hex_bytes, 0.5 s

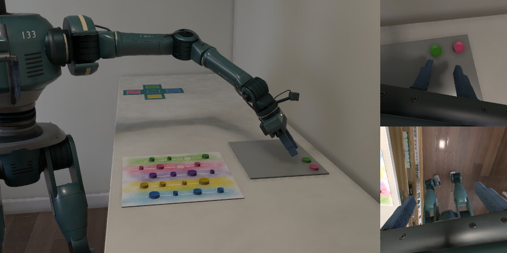R -446 229 880, 0 100 0, -90 0 -44, 110. L 303 460 1129, 56 82 -14, -24 0 -97, 39. Base. Camera 510, 0 33 95, 100 0 0

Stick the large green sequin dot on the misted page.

8008008008008008000009657109447FA7F1810A53800800800
